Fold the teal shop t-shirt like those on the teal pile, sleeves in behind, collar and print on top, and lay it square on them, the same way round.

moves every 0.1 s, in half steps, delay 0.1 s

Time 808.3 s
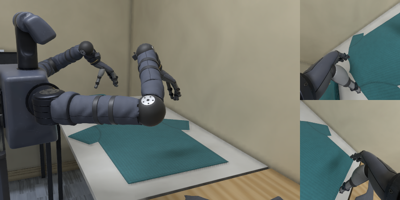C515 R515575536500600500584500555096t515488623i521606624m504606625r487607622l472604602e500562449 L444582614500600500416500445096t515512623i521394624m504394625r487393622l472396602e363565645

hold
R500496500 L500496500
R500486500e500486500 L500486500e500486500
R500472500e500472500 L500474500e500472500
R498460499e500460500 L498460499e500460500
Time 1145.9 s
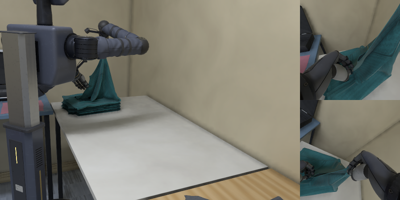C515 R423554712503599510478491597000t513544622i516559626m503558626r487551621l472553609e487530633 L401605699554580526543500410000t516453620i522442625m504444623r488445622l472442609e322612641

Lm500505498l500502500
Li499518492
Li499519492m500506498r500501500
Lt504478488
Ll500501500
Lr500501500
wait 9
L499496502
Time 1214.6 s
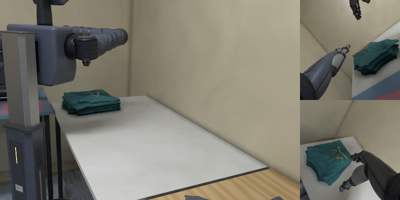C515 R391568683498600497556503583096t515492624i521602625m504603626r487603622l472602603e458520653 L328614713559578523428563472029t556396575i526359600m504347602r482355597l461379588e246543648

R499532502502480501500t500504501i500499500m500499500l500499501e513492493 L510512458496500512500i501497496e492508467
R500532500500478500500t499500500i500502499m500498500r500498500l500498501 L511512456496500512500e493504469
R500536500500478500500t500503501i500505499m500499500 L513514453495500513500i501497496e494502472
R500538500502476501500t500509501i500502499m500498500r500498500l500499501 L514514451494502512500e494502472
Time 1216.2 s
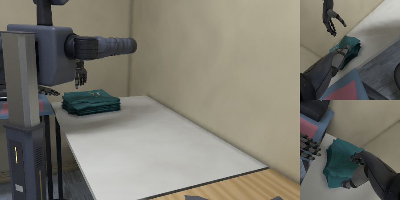C515 R390601683500600499487501599077t515503625i521595626m504595625r487594622l473593608e471532647 L337628671525596509410527466029t556396575i526358599m504347602r482355597l461379588e244552621

R498532499502480501500t500509500i500495501m500497500 L510514458496500512500e531556422
R500530500502480501500t500499499i500499500m500500499r500498500l500498501 L509512460496500512500e533548427
R500528500502482501500t500503500i500496500m500497500 L509512464497500510500e537542433
R500526500500484500500t500497499i500501499r500498500l500499500 L509510469495500509500e537538441
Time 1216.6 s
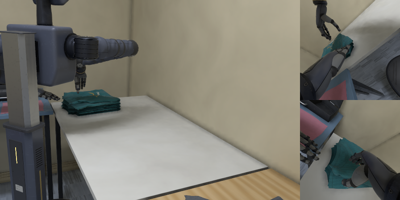C515 R389608683500600499472501596069t515508625i521591626m504592625r487592622l472593608e473535645 L340631661516598506408517465029t556396575i526358599m504347602r482355597l461379588e250564604

R500524500500486500500t500501500i500501500m500499500l500499500 L509510469496502507500e534528452
R500520500500488500500t500498500i500499500m500498500 L507508474496502507500e527522460
R498512499502492501500r500499500 L504504484e516512477
Rm500499500 Le506504492
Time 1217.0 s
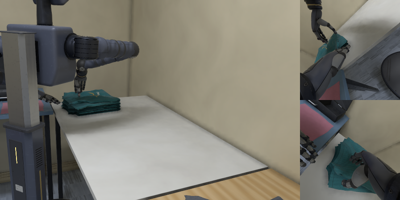C515 R390613683500600500461500592070t515506625i521591626m504590625r487590622l472591608e474537645 L341633655510599504407511466029t556396575i526358599m504347602r482355597l461379588e258571593

hold
hold
hold
R502504501
R502510501
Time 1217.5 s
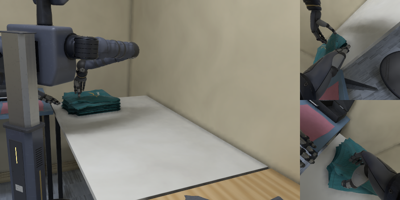C515 R389614683500600500460500592070t515505625i521590626m504589625r488590622l472591608e474538644 L341633654510599503407510466029t556396575i526358599m504347602r482355597l461379588e258571592

R499512502
R499512502
R500512500
R500512500
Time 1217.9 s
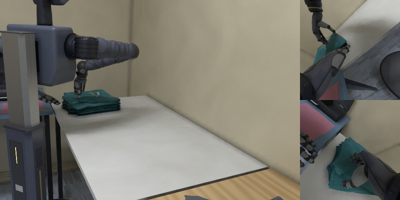C515 R389616683500600500460500592070t515505625i521590626m504589625r488590622l472591608e474540644 L341633654510599503407510466029t556396575i526358599m504347602r482355597l461379588e258571592

R500510500
R497510501
R499512502
R499512502498500499500
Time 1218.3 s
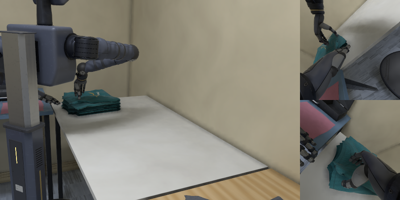C515 R389618683500600500460500592070t515505625i521590626m504589625r488590622l472591608e474542644 L341633654510599503407510466029t556396575i526358599m504347602r482355597l461379588e258571592

R500512500
R500510500
R500510500
R500512500
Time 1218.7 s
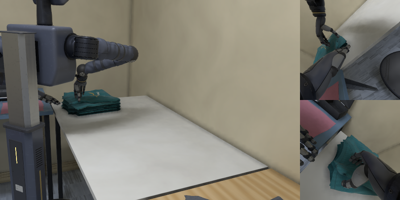C515 R389621683500600499460501592070t515505625i521590626m504589625r488590622l472591608e473543645 L341633654510599503407510466029t556396575i526358599m504347602r482355597l461379588e258571592

R500512500
R499510502
R499510502
R499512502
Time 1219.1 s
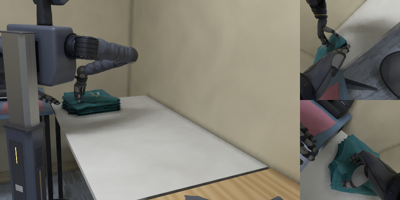C515 R389623684500600499460501592070t515505625i521590626m504589625r488590622l472591608e473545644 L341633654510599503407510466029t556396575i526358599m504347602r482355597l461379588e258571592

R500512500
R500512500
R502512501e496500503
R501512503e496500503
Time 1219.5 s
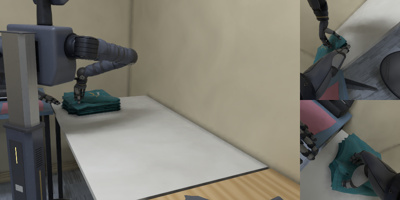C515 R389626684500600499460501592070t515505625i521590626m504589625r488590622l472591608e472547644 L341633654510599503407510466029t556396575i526358599m504347602r482355597l461379588e258571592

R499508502
hold
hold
hold
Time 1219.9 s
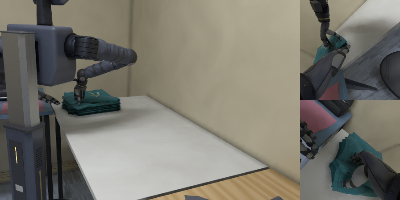C515 R389628684500600500460500592070t515505625i521590626m504589625r488590622l472591608e471547645 L341633654510599503407510466029t556396575i526358599m504347602r482355597l461379588e258571592

Rr500495500l500495501
Rt500509500i500496500m500497500
Rt500502500i500498500r500498500l500498501
Rt500507500i500496500m500497500r500497500l500498500
Rt501518498i500490500m500493500r500496500l500496500
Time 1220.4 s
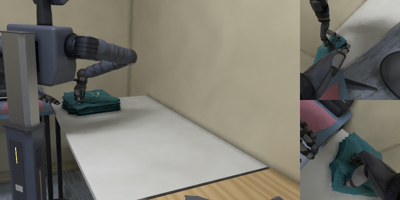C515 R389628684500600500460501592063t515509625i521587626m504587625r488586622l472587609e471547645 L341633654510599503407510466029t556396575i526358599m504347602r482355597l461379588e258571592

Rt500503500i500498500m500499500l500497500
Rt500509499i500494500m500494500r500494500l500494500
Rt499492500i500501500m500499500r500500499l500501500
Rt500497500i500496500m500495500r500497500l500498500
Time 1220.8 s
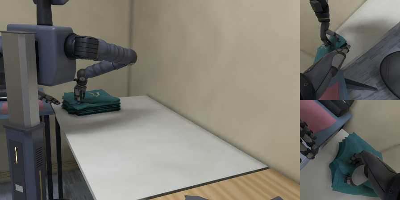C515 R389628684500600499460501592046t515520624i521580626m504582625r488580622l472581609e471547645 L341633654510599503407510466029t556396575i526358599m504347602r482355597l461379588e258571592

hold
Rt500504500i500495500m500495500r500495500l500496500
Ri500495500m500495500r500496500l500496500
Rt500508499i500495499m500498499r500494500l500494500
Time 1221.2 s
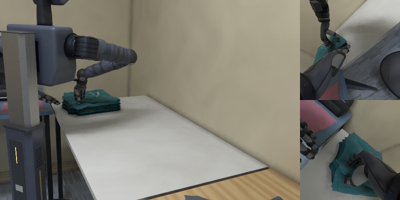C515 R389628684500600499460501592044t515517624i521576626m504577625r488577621l472579609e471547645 L341633654510599503407510466029t556396575i526358599m504347602r482355597l461379588e258571592

Rt500501500i500499500m500498500r500498500l500498500
Rt500503500i500496500m500495500r500496500l501496500
Rm500496500
Ri500498500m500499500r500495500l500495500
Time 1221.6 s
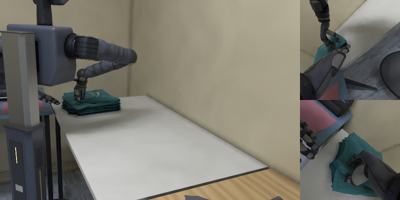C515 R389628684500600500460501592035t515522624i521571626m504573625r488572622l472574609e471547645 L341633654510599503407510466029t556396575i526358599m504347602r482355597l461379588e258571592

Rt501514497i500493498m500497499r500495500l500495500
Rt502526492i500486496m500493498
Rt503531488i500483495m500490497r500497500l500497500
Rt502522491i500487496m500491498r500496500l500497500
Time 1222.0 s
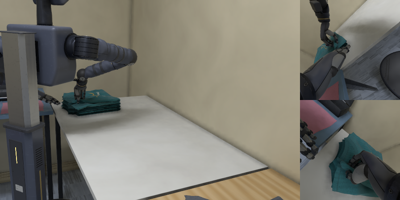C515 R389628684500600500460501592007t517541619i521560623m504567624r488567622l473569609e471547645 L341633654510599503407510466029t556396575i526358599m504347602r482355597l461379588e258571592

Ri499489497m500493499r500495500l500496500
Rt502515494i499487496m500494499r500495500l500496500
Rt502516493i499486496m500494499r500495500l500496500
Rt502517492i499485495m500493498r500495500l500496500
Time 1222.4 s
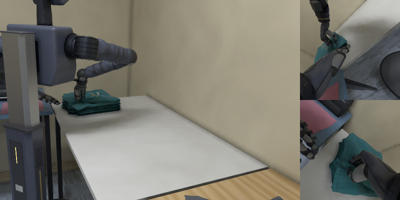C515 R389628684500600500460501592001t517545619i521560624m504562623r487563622l472564609e471547645 L341633654510599503407510466029t556396575i526358599m504347602r482355597l461379588e258571592

Rt502518491i499483494m500493498r500495499l500496500
Rt502519491m500493498r500495499l500497500
Ri500482494m501493498l500497500
Rt503520490
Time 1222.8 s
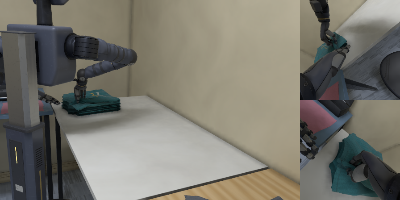C515 R389628684500600500460501592000t516544620i520560625m504560624r487559622l472559609e471547645 L341633654510599503407510466029t556396575i526358599m504347602r482355597l461379588e258571592

Rt503521490i500481493m501492497r500497500l500498500
Rt503522489r500496499
Ri500481492m500492497l500498500
Rt502523489i499480492m500491497r501496499
Rt502523488
hold
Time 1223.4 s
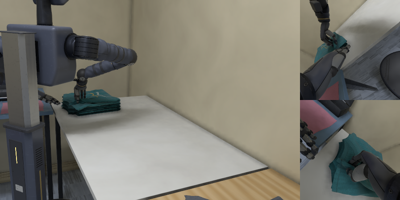C515 R389628684500600500460501592000t517544621i521560625m504559625r487557622l472556610e471547645 L341633654510599503407510466029t556396575i526358599m504347602r482355597l461379588e258571592

Rt503524488i501479492m500491496r500496499l501499500
hold
hold
Rt501525487i496478491m501490496r501496499l500499500
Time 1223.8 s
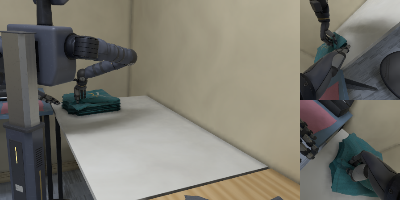C515 R389628684500600499460501592000t518544621i524560626m504559625r487556623l473555610e471547645 L341633654510599503407510466029t556396575i526358599m504347602r482355597l461379588e258571592

hold
Rl500499500
Rr500496499
hold
hold
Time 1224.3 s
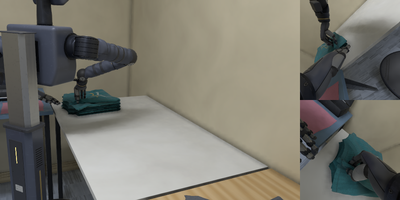C515 R389628684500600499460501592000t517544622i521560626m504558625r487555623l473554610e471547645 L341633654510599503407510466029t556396575i526358599m504347602r482355597l461379588e258571592

Ri499477491
hold
Rt501526486m501490495r501492496l500499500
Rt499528486i489481492m500488495
hold
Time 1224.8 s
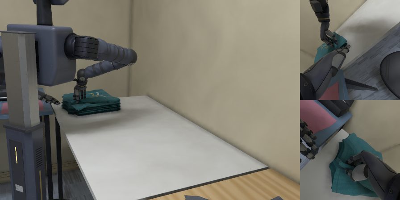C515 R389628684500600499460501592000t521542622i530557626m504559626r486556623l473554610e471547645 L341633654510599503407510466029t556396575i526358599m504347602r482355597l461379588e258571592

Ri494479491l500499500
Rt503528485i501476490
hold
Rt500529485l500499500
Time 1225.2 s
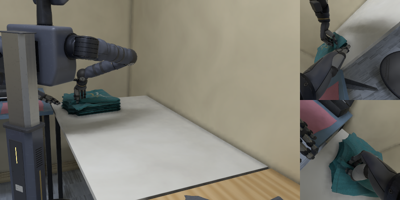C515 R389628684500600499460501592000t519543622i527559627m503557626r487552621l472553610e471547645 L341633654510599503407510466029t556396575i526358599m504347602r482355597l461379588e258571592

hold
hold
R500494500m502489495
R500488500
R502484501
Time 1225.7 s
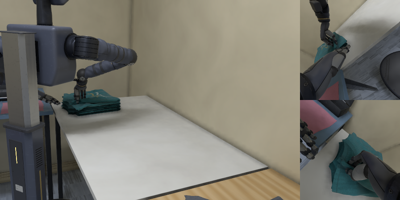C515 R389627684500600499460501592000t519543623i525559627m503557626r487552621l472552610e472547645 L341633654510599503407510466029t556396575i526358599m504347602r482355597l461379588e258571592

R502480501
R500478500
R500476500
R501476503
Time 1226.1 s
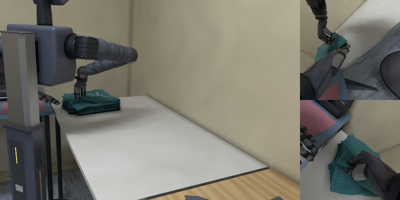C515 R389623684500600499460501592000t519543623i525559627m504557626r487552621l472552610e472545645 L341633654510599503407510466029t556396575i526358599m504347602r482355597l461379588e258571592

R501476503
R500478500
R500478500
R502482501
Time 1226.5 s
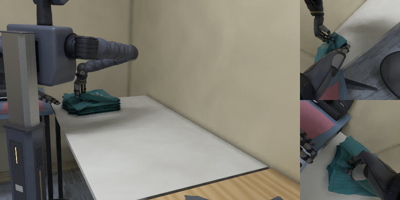C515 R389618685500600500460500592000t519543623i525559627m504557626r487552621l472552610e473541645 L341633654510599503407510466029t556396575i526358599m504347602r482355597l461379588e258571592

R500486500502500501500
R500492500
R500496500
Re496494503
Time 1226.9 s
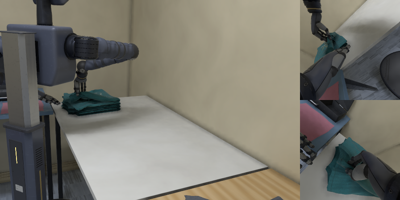C515 R389615685500600500460500592000t519543623i525559627m504557626r487552621l472552610e474540645 L341633654510599503407510466029t556396575i526358599m504347602r482355597l461379588e258571592

hold
hold
hold
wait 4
R500498500 L514500498498496499500
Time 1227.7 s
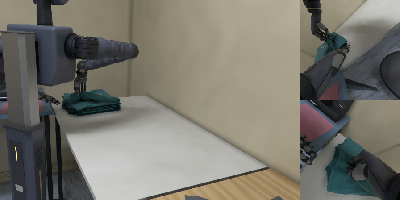C515 R389615685500600500460500592000t519543623i525559627m504557626r487552621l472552610e473539645 L341633654510599503407510466029t556396575i526358599m504347602r482355597l461379588e258571592

R499498502 L530502500494492499500e539544482
R499496502 L538502500492490498500e557558473
L541502499492490498500e559556477
R499496502 L544502498492490498500e567554476
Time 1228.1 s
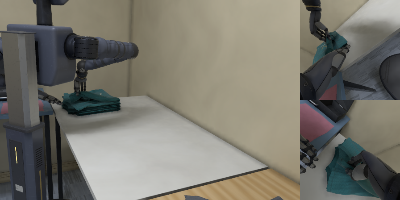C515 R389615685500600500460500592000t519543623i525559627m504557626r487552621l472552610e473539645 L346634654511599500408510461029t556396575i526358599m504347602r482355597l461379588e265578589

R499496502498500499500 L545502501490490497500e574552475
R499496502 L544502502491490495500e565546487
R499496502 L543502504491490495500e540536505
R497496501 L540502505490490497500e531530514
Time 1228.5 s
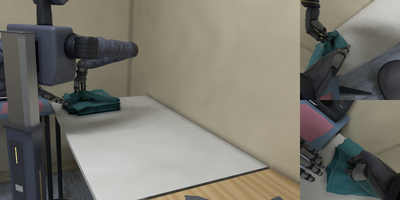C515 R389614685500600500460501592000t519543623i525559627m504557626r487552621l472552610e473538645 L356634654513599495412509454029t556396575i526358599m504347602r482355597l461379588e280589585

R496496503 L537500508492490498500e535528511
L535500507493492496500
R499498502 L533502506493494496500
R499496502 L530502507495494497500
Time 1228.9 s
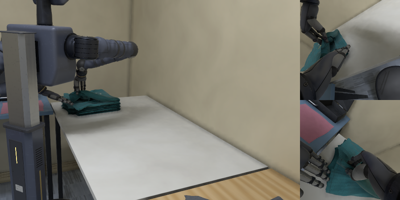C515 R388614686500600499460501592000t519543623i525559627m504557626r487552621l472552610e472537646 L364634655516598489415508447029t556396575i526358599m504347602r482355597l461379588e287596587

R499496502 L528500508495494497500
L523500507495496497500
R497498501 L520502506496496498500
L517502506496496498500
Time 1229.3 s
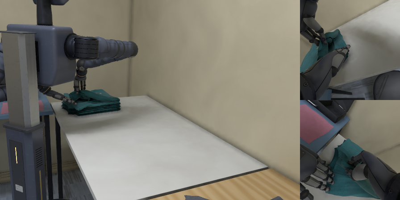C515 R388613686500600499460501592000t519543623i525559627m504557626r487552621l472552610e472537646 L370635656518597486418507444029t556396575i526358599m504347602r482355597l461379588e294600589

R500498500 L512500506
R500498500
L502500501
hold
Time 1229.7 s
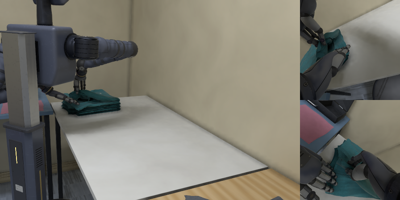C515 R388613686500600499460501592000t519543623i525559627m504557626r487552621l472552610e472537646 L373635658519597484419507442029t556396575i526358599m504347602r482355597l461379588e297602590

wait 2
L500502500
L500504500
L500504500
L500504500
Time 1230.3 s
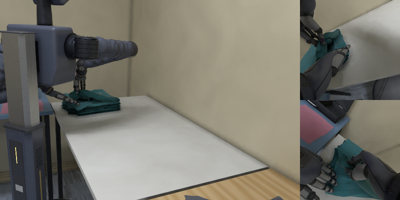C515 R388613686500600499460501592000t519543623i525559627m504557626r487552621l472552610e472537646 L373635658519597484419507442029t556396575i526358599m504347602r482355597l461379588e297602590

L500506500
hold
L498504499
L498504499
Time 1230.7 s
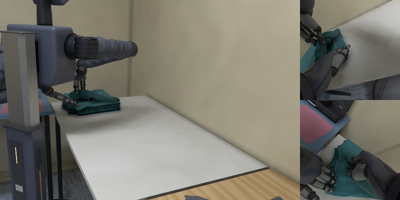C515 R388613686500600499460501592000t519543623i525559627m504557626r487552621l472552610e472537646 L373636658519597484419507442029t556396575i526358599m504347602r482355597l461379588e297602589

L500506500
hold
L500504500
L500506500r500500501
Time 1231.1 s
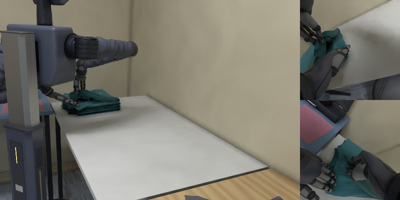C515 R388613686500600499460501592000t519543623i525559627m504557626r487552621l472552610e472537646 L373637658519597485419507442029t556396575i526358599m504347602r482355597l461379588e297602589

L500506500
L500506500
Lm500500501r500501501
L500504500497500501500r500502502
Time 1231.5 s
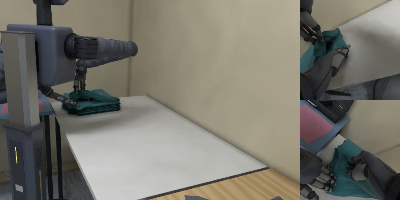C515 R388613686500600500460501592000t519543623i525559627m504557626r487552621l472552610e472537646 L373638658520597485419508442029t556396575i526358599m504346601r483354596l461379588e297601589

L500500500500500500500
L500500500499500502500
Lm500501501
Lr499502502
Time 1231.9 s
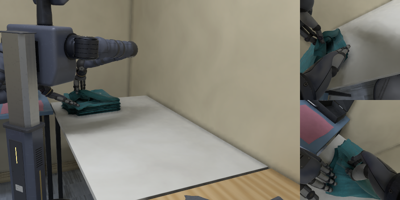C515 R388613686500600499460501592000t519543623i525559627m504557626r487552621l472552610e472537646 L373638658520597486419508442030t556396575i526358599m504346602r483354597l461379588e297601588

Lm500501500
hold
L500502500497500501500i500498497
L496502503m500501501
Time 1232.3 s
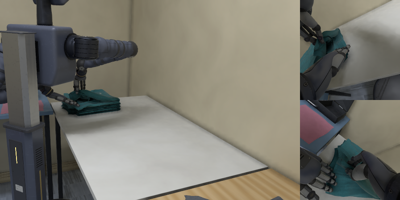C515 R388613686500600499460501592000t519543623i525559627m504557626r487552621l472552610e472537646 L373638658520597485419508442029t555396575i526358599m505346601r482355597l461379588e297601589

L494502508i501497496r499502502
L492502512
L491502513r499502502
L490502515m499501502
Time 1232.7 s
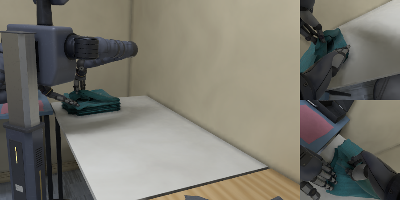C515 R388613686500600500460500592000t519543623i525559627m504557626r487552621l472552610e472537646 L372638659520597485419508442029t555396575i527358599m505346601r483355597l461379588e296602590

L489502517i500498498r498502502
L490502515
L490502515i500498497r497502502
L491502513i500498498m498502501
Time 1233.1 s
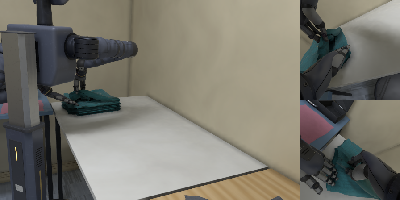C515 R388613686500600500460500592000t519543623i525559627m504557626r487552621l472552610e472537646 L370638662520597485419508442030t555396575i527356597m505346602r484355597l461379588e295602593

L493502510i500500499r497502502
Li500501501
Lm498501501r497501502
hold
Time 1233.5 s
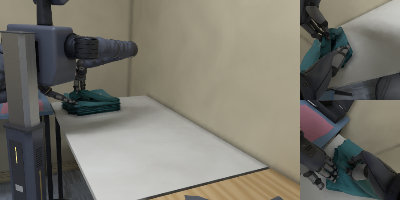C515 R388613686500600499460501592000t519543623i525559627m504557626r487552621l472552610e472537646 L369638664520597485419508442030t555396575i527356596m505347602r483356598l461379588e294603594

hold
hold
L497504505m498500501r498502501
L494504508
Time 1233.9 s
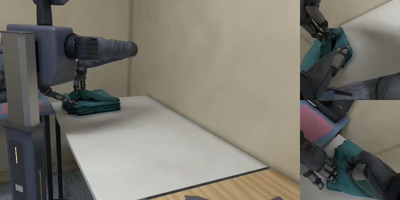C515 R388613686500600500460500592000t519543623i525559627m504557626r487552621l472552610e472537646 L369638664520597485419508442030t555396575i527356596m504347602r482355598l461379588e294603594

L489504512
L488502514m499501502
L487502516
L488502514m499502502
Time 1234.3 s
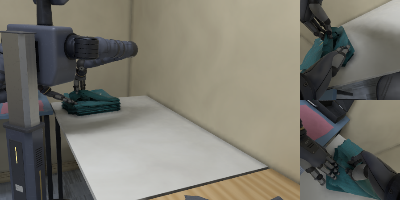C515 R388613686500600500460500592000t519543623i525559627m504557626r487552621l472552610e472537646 L367638666520597485419508442030t555396575i527356596m504346601r482355597l461379588e293603596

L489502512
L490504511r498502502
hold
Lr498502503
